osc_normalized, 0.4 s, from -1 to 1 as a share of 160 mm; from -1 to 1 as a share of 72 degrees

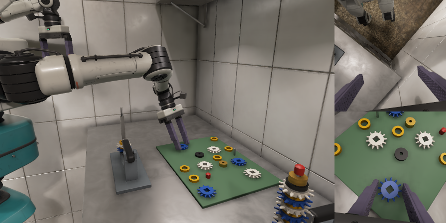R 534 -429 878, -10 -41 -91, -97 22 0, 56. L 427 107 1200, 0 0 -100, 0 100 0, 128. Base. Camera -247 -697 1272, 88 38 -29, 39 -92 -1

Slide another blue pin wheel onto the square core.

[-0.004, 0.005, 0.112, 0.000, 0.000, 0.000, 0.19, 0.000, 0.000, 0.000, 0.000, 0.000, 0.000, -1.00, 0.000, 0.000, 0.000]
